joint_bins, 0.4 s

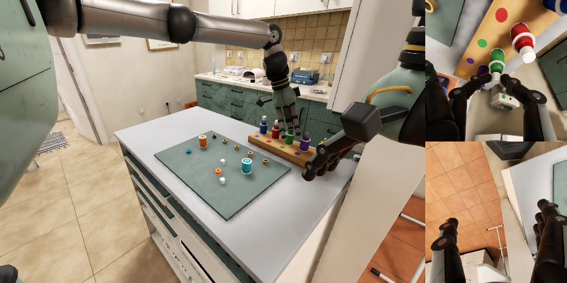R joints 122 40 -119 123 -71 16 80, 446 -191 244, 0 0 -100, 0 100 0, 126, tips 0 -75 145, 23 74 147, 0 74 147, -23 74 147. L joints 82 24 -92 46 -63 7 -22, 745 206 113, 23 -25 -94, 71 71 -2, 12, tips 0 15 145, 23 -99 132, 0 -14 146, -23 -99 132. Torso joints 864. Base. Camera 211 -253 422, 36 79 -49, 90 -44 -5

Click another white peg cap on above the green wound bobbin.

128 128 128 128 128 128 128 255 128 128 128 128 128 128 128 128 128 128 128 128 129 129 129 130 127 128 129 0 128 126 127 128 137 134 128 130 126 128 137 134 128 128 128 128
